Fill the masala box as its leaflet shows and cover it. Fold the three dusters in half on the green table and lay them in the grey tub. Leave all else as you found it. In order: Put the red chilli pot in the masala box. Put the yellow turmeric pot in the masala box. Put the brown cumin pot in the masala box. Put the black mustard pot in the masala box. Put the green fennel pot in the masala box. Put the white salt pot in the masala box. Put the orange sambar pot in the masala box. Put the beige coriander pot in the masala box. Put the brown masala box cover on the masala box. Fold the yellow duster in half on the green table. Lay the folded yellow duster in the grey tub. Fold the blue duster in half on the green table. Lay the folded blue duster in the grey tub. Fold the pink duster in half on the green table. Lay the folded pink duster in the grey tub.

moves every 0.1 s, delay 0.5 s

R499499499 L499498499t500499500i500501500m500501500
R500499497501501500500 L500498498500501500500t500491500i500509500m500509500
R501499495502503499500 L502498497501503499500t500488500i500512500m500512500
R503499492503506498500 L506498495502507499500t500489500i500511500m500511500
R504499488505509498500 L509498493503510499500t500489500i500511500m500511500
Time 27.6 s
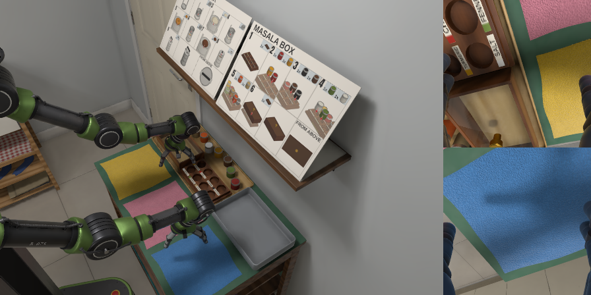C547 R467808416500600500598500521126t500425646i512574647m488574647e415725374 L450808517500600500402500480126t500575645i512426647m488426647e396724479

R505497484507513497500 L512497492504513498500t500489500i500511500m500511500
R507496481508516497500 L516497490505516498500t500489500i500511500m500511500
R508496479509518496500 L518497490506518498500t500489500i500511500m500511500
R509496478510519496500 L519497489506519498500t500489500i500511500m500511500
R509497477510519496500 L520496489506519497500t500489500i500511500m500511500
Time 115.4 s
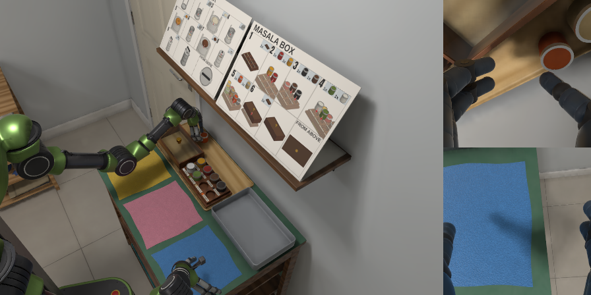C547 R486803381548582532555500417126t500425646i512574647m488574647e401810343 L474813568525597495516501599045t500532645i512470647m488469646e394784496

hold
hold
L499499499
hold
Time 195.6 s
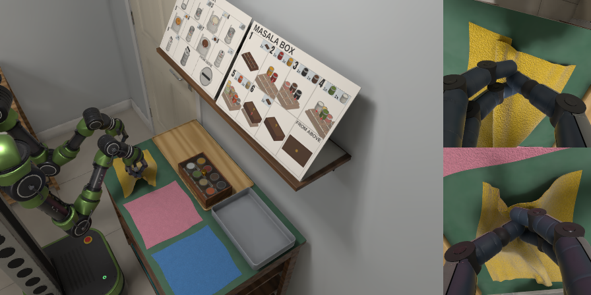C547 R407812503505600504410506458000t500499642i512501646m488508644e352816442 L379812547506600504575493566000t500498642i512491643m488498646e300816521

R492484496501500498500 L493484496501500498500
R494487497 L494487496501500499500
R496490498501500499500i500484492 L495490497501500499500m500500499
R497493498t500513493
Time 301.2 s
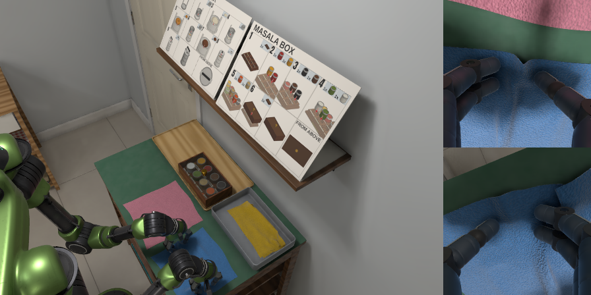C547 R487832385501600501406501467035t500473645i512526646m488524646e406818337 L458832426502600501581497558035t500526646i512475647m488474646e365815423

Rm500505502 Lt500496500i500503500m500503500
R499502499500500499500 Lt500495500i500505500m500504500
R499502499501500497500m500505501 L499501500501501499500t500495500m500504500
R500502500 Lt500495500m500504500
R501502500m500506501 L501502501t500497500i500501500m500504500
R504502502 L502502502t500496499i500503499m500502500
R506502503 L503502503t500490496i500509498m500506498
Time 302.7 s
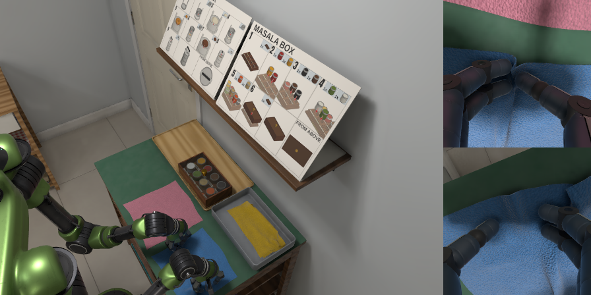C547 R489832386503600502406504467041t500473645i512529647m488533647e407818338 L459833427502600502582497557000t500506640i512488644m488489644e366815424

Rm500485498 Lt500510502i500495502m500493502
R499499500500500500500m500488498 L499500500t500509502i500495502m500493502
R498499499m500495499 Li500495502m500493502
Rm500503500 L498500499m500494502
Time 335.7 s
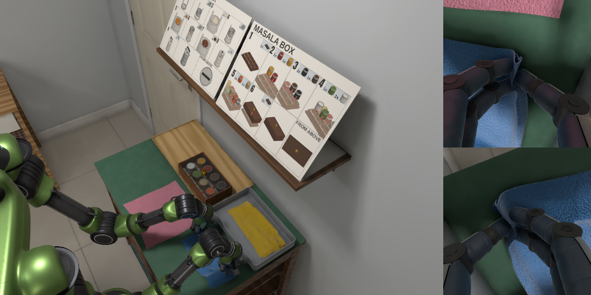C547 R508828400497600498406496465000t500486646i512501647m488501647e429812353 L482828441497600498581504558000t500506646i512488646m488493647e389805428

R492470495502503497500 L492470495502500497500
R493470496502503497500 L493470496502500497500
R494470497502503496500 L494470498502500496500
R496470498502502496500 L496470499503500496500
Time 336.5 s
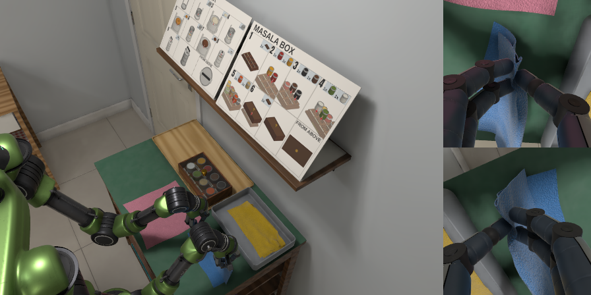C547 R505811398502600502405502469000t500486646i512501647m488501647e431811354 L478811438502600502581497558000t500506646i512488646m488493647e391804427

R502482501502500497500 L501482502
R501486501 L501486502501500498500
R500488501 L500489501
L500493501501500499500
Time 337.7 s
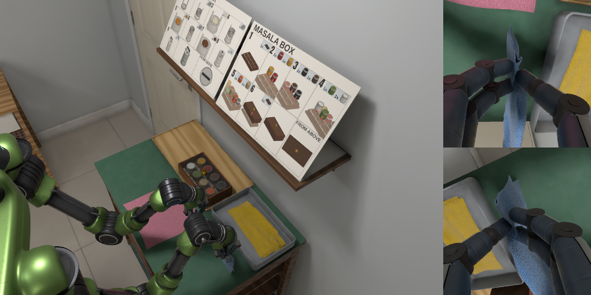C547 R506795399509599506405510471000t500486646i512501647m488501647e437807359 L479795439509599507581488557000t500506646i512488646m488493647e396800425

hold
hold
hold
hold
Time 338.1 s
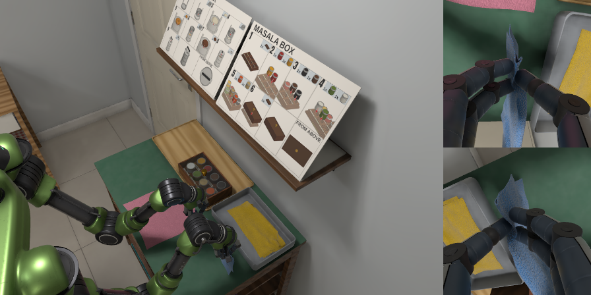C547 R506795399509599506405510471000t500486646i512501647m488501647e437807359 L479795439509599507581488557000t500506646i512488646m488493647e396800425

hold
hold
hold
hold
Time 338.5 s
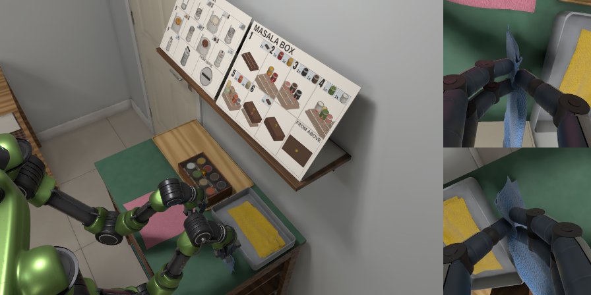C547 R506795399509599506405510471000t500486646i512501647m488501647e437807359 L479795439509599507581488557000t500506646i512488646m488493647e396800425

hold
R500498501 L500498502
R502496502500500499500 L502496503
R503494504 L504494505500500499500
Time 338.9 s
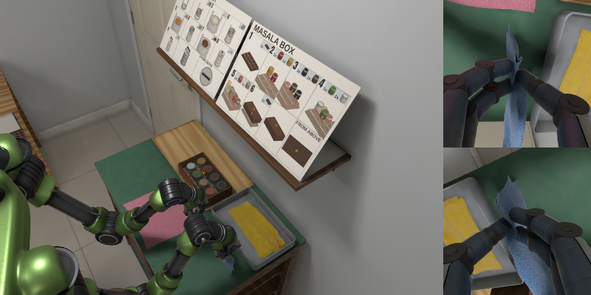C547 R506795399509599506405510471000t500486646i512501647m488501647e437807359 L479795439509599507581488557000t500506646i512488646m488493647e396800425

R505492506501499499500 L506492507
R506489508501499499500 L508490509
R508487509 L510488511500500499500
R510486511500499499500 L513486513
R511484512500498498500 L515485515500500499500
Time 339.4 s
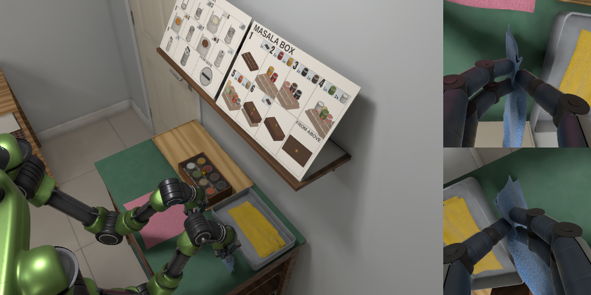C547 R506795399509599506405510471000t500486646i512501647m488501647e438807359 L480795439509599507581488557000t500506646i512488646m488493647e396800426

R513484514501498498500 L517484517501500498500
R515485515501498498500 L518485517
R517487515 L519487517
R518488516501499498500 L520489517
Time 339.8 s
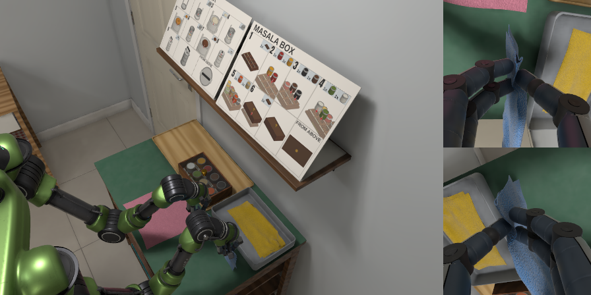C547 R508792401510599507405512470000t500486646i512501647m488501647e440806361 L482792442510599507581488558000t500506646i512488646m488493647e399798427

R520491516 L521491517
R521493516 L522494516501500498500
R522497516 L522497516
R522502515501500499500 L522502515
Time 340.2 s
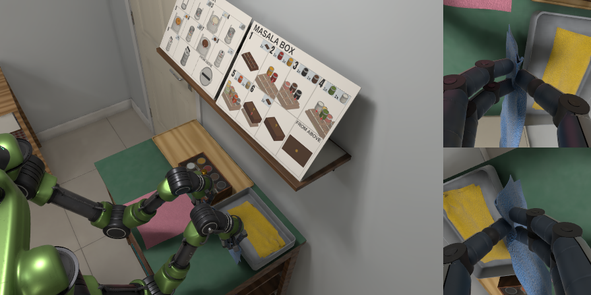C547 R512788405511599507406513468000t500486646i512501647m488501647e445802364 L488788447511599507581486557000t500506646i512488646m488493647e404794429

R518510512 L518510513
R513517509 L513517510
R508521505 L507521506
R503522503 L503522503
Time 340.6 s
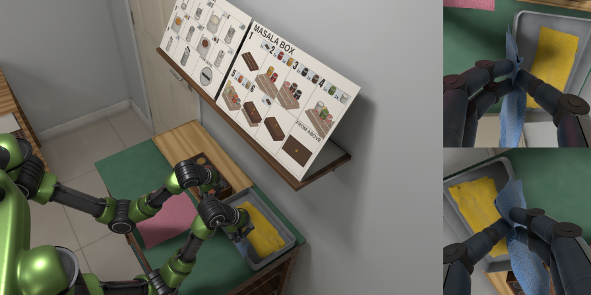C547 R519785410512599508407514467000t500486646i512501647m488501647e449798368 L494785452512599508581486557000t500506646i512488646m488493647e408789432

R501520501 L501519501
R500516501 L500517501
R499513500 L499513500
R499510500 L499510500
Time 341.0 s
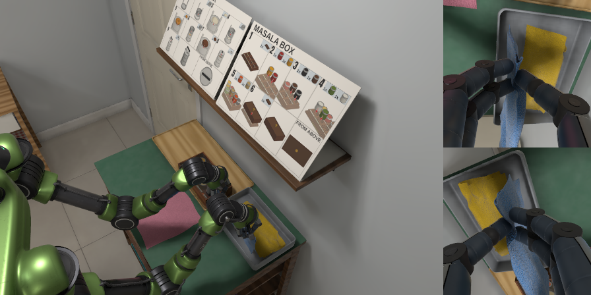C547 R525787414513599509407515467000t500486646i512501647m488501647e451796369 L501787456513599509580485557000t500506646i512488646m488493647e410786434

hold
hold
hold
hold
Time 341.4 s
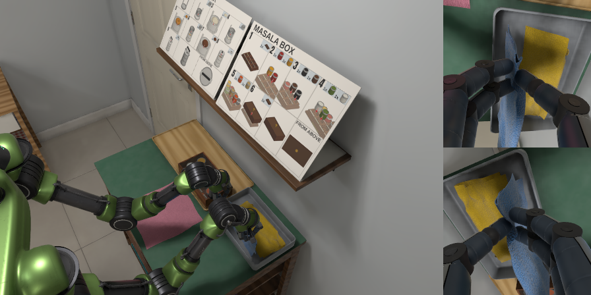C547 R526794415513599509407515467000t500486646i512501647m488501647e449798367 L502794457513599509580484557000t500506646i512488646m488493647e408789434

hold
hold
R499502500 L499502501
R500504501 L500505502
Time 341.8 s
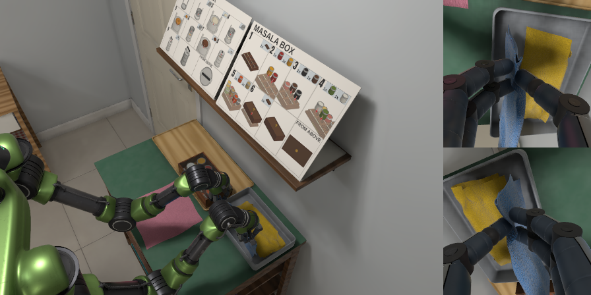C547 R526797415513599509407515468000t500486646i512501647m488501647e448799366 L502797457513599509580484557000t500506646i512488646m488493647e407790434

R501509502 L501509503
R502512503 L502512503
R503514503 L502515503
R503515502 L502516503
R502516502 L502516502
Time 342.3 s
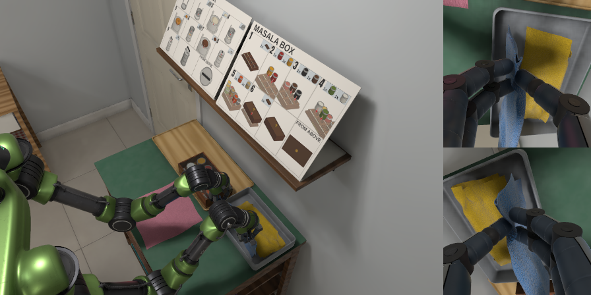C547 R526797415513599509407515468000t500487646i512501647m488501647e448799366 L502797457513599509580484557000t500506646i512488646m488493647e407790434

R501516501 L501516502
R500516501 L500516501
R500516501 L500516501
R499514500 L500514500
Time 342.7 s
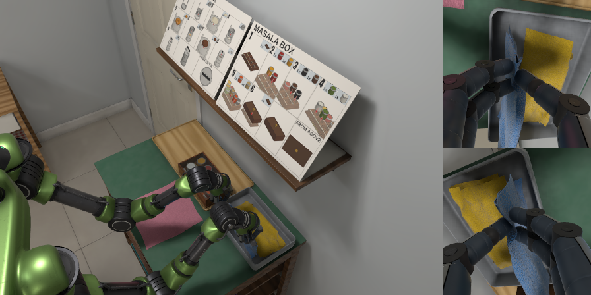C547 R527800416513599509407515468000t500486646i512501647m488501647e447800366 L503800458513599509580484557000t500506646i512488646m488493647e407790434

R499511500 L499511500
L499506500
L499503500
R499500500
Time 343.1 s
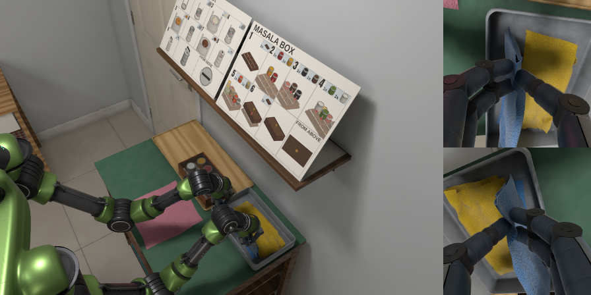C547 R528805416513599509407515468000t500487646i512501647m488501647e445801365 L504806458513599509580484557000t500506646i512488646m488493647e405792434

hold
hold
R499499500499500500500
hold
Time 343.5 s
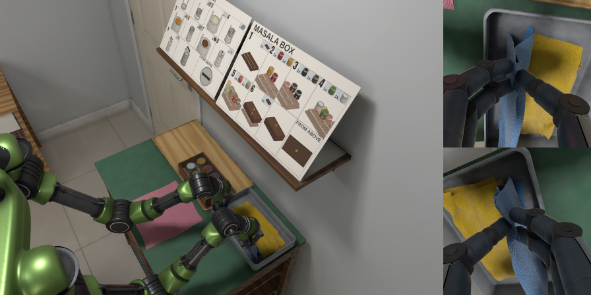C547 R528810417513599509407515467000t500487646i512501647m488501647e444803364 L504810458513599509580484557000t500506646i512488646m488493647e404793434

hold
hold
hold
hold
R500500500 L501499502500501500500
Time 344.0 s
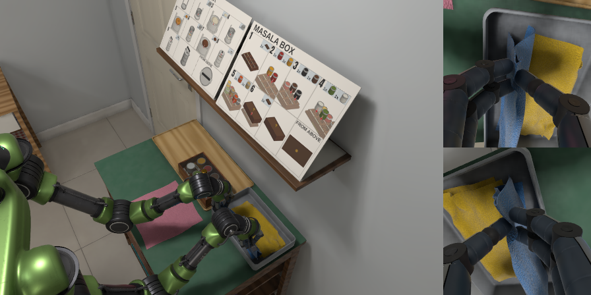C547 R528810417513599509407515467000t500487646i512501647m488501647e444803364 L504810459513599509580484557000t500506646i512488646m488493647e404793434

R500501501501501499500 L504500503501502500500
R502502502 L509501506501503499500
R502503503 L512502507501504499500
R504504503500501499500 L514504509501504499500
R505506504501501499500 L515506509502504499500
R507508505501501498500 L514508509
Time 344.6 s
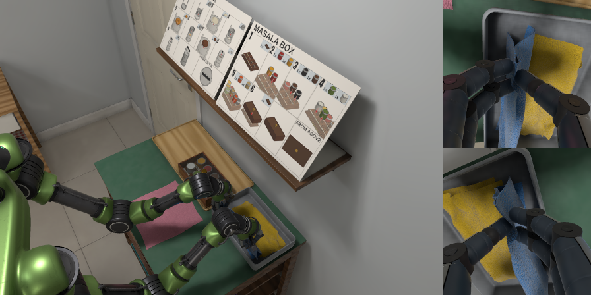C547 R528810417513599508407515467000t500487646i512501647m488501647e444803364 L504810459513599509581484557000t500506646i512488646m488493647e404793434

R508510506501501498500 L513510509502502498500
R509512506501501498500 L512511508501502498500
R509513507501501498500 L512512508501502498500
R510513507501501498500 L512512508501502498500
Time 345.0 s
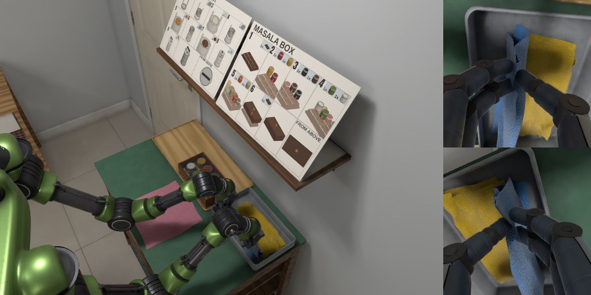C547 R530811418514599509406516469000t500487646i512501647m488501647e444803364 L508811461514599509583483554000t500506646i512488646m488493647e406791435

R510513507502501498500 L512512508501501498500
R510513507502501498500 L511513508502501498500
R510512507 L511513508502501498500
R510512507501501498500 L511513507502501498500
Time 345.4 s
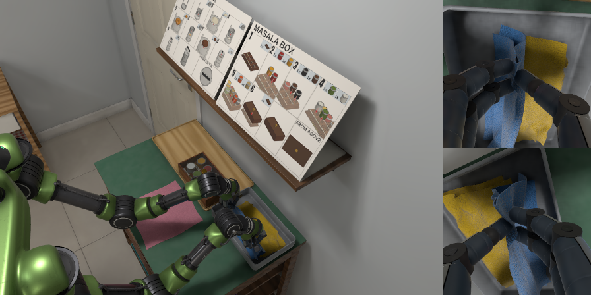C547 R532815419516598510406518470000t500487646i512501647m488501647e444802364 L513814464515598511584481551000t500506646i512488646m488493647e408789436

R510512507501500498500 L511512508501501497500
R511512508501500498500 L512512508
R511512508501500498500 L511512509501500498500
R511510507501500498500 L511511508501500498500
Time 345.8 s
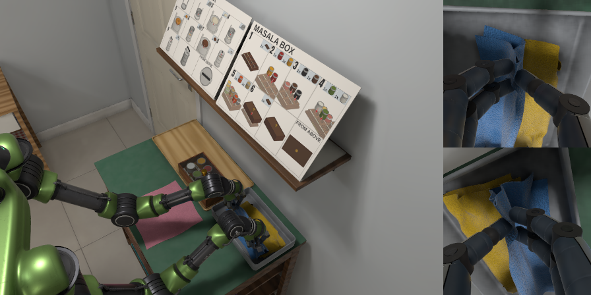C547 R536819422517598511406520471000t500487646i512501647m488501647e444802365 L517819466517598512584479550000t500506646i512488646m488493647e409787437

R510509507501500498500 L509509507
R509507506501500498500 L508507506501500498500
R507506505501500498500 L506506505
R505505503 L505505504
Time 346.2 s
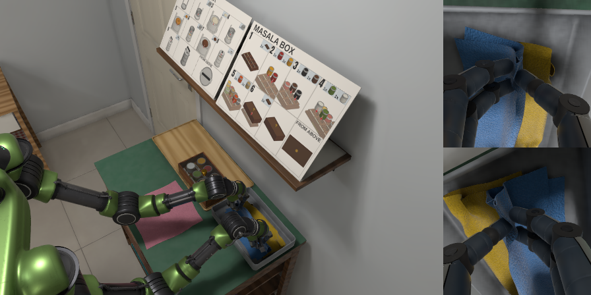C547 R540823424519597512407522471000t500487646i512501647m488501647e445801365 L521823469519597513584477549000t500506646i512488646m488493647e411786438

R503504502 L503503503501500499500
hold
R500500501
L499500500
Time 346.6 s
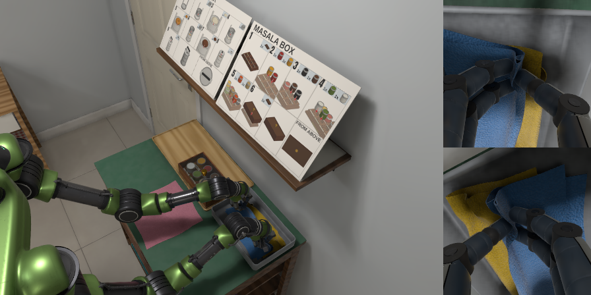C547 R543826426521597513407524472000t500487646i512501647m488501647e447800366 L525826471521597514584475549000t500506646i512488646m488493647e413783439

hold
hold
hold
R501499501t500511496i500494497m500493497 L500499501m500509497
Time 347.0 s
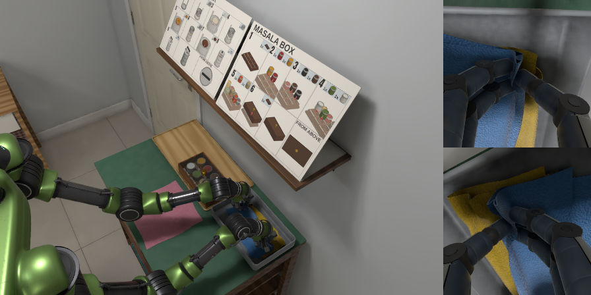C547 R544828427522597513407525472000t500487646i512501647m488501647e447800366 L526827472521597514584474548000t500506646i512488646m488493647e414781440

R503499502t500504498i500502499m500502499 L502499502t500499498i500498499m500501498
R505498504t500492499i500518500m500517500 L503497503t500514500i500489501m500488500
R506496505t500483499i500527500m500522499 L504496503t500524500i500483501m500479499
R507493505t500482501i500525501m500522500 L504493503t500523500i500485501m500478500
R506491505t500488500i500516500m500518500 L503490503m500486500
R505488503t500495500 L501487502
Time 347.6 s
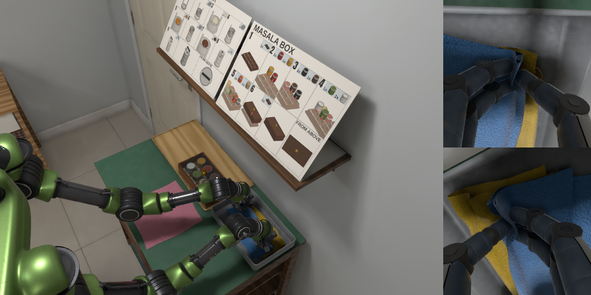C547 R545828427522597513407525472000t500487646i512501647m488501647e447800367 L526828472522597515584474548000t500506646i512488646m488493647e414781440

R502483502 L499483500t500502500i500498500
R499478500m500502500 L496478498
R496474498i500501500 L492474496
R491471496 L487472494
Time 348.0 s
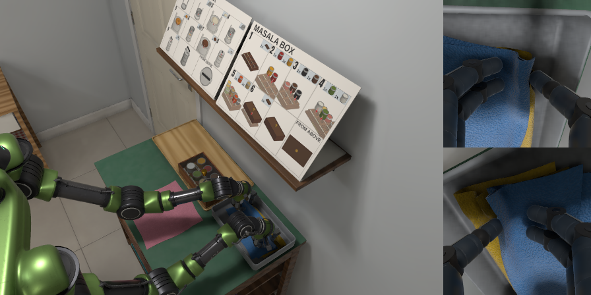C547 R547827429522597513407525472030t500474645i512523647m488519646e449798368 L528827473521597515584474548033t500525646i512474647m488476647e415779440

R486470495 L482471492
R480471494 L477472491
R476475494 L472475491
R474479494 L470479492
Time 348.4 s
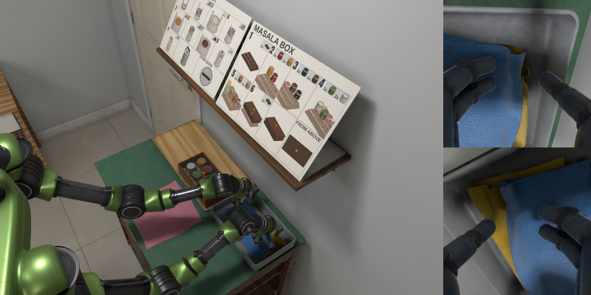C547 R548823430522597514407525472044t500469645i512529647m488530647e451796369 L528822473522597514584474548043t500531645i512470647m488470647e416778440

R476484495 L471484494
R482489496 L479490496
hold
L495498499
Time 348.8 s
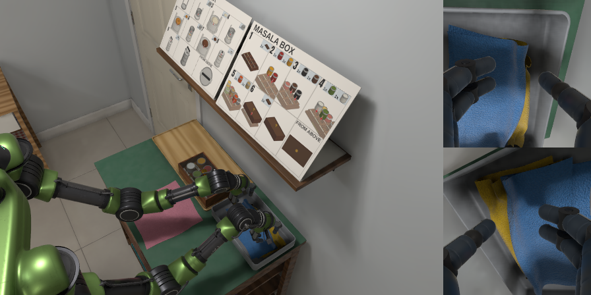C547 R545814428522597514407525472044t500469645i512530647m488530647e450797369 L524814471522596515584474548044t500531645i512470647m488470647e413782439

R498499500
hold
hold
R495498498t500496500i500504500m500504500 L494498498t500504500i500496500m500496500
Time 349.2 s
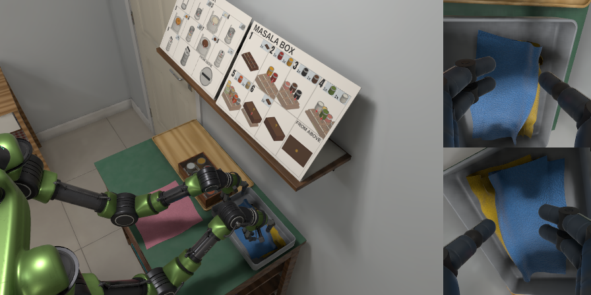C547 R538809426522597514407525472044t500469645i512530647m488530647e447799368 L516808469522596515584473548044t500531645i512470647m488470647e408788438

R490498496500499501500t500487500i500513500m500513500 L489498495499500501500t500512500i500487500m500487500
R484497493499499501500t500484500i500517500m500517500 L481497491t500516500i500483500m500483500
R479496490498498502500i500513500m500513500 L475496488498499502500t500513500i500487500
R472495486498498503500 L467496485498499503500
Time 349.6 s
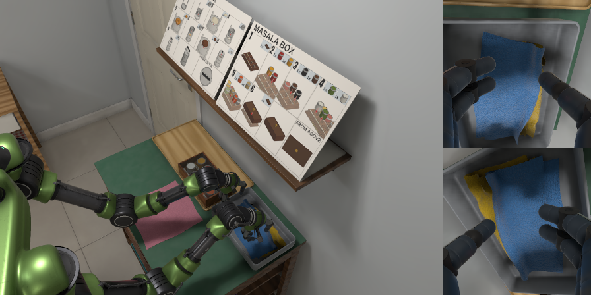C547 R537808426522597513407525472044t500469645i512530647m488530647e447799368 L515808469522597515584474548044t500531645i512470647m488470647e408789438

R467494484498497503500 L461495482497498504500
R463495483497497504500 L456496480497498504500
R462496483497497504500 L455496480497498504500
R460498484497497504500 L453498482497498504500
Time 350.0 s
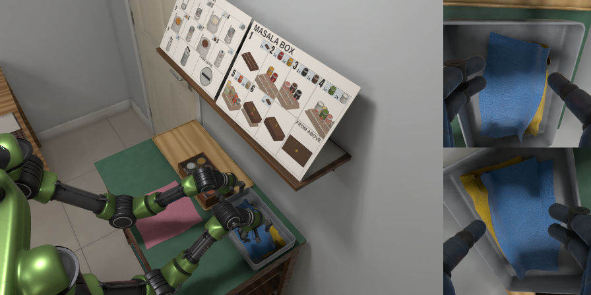C547 R534808425521597513407524471069t500456645i512542647m488543647e446800367 L511808467521597514584475548069t500543646i512458647m488458647e406790437

R459500486497497504500 L452500485497498505500
R457504489497496504500 L451504488497498505500
R455507492496495505500 L451507492497499505500
R454510495496494505500 L451511495496499505500
